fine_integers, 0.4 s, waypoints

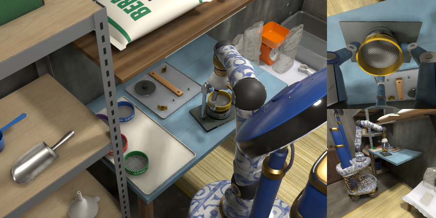R 371 -247 840, -1 -1 -100, 72 70 -1, 85, tips 0 -54 147, 42 24 146, -43 24 146. Base. Camera -276 771 2091, 46 -49 -74, -74 -68 0
37136,-24695,83956,-12251,-28916,219,8461,0,-5408,14685,4163,2365,14638,-4292,2353,14637,0,0,0

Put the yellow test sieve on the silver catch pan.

37081,-24621,83111,-12233,-28866,167,6967,0,-3612,14509,1794,1068,14050,-1858,900,14038,8,13,-2
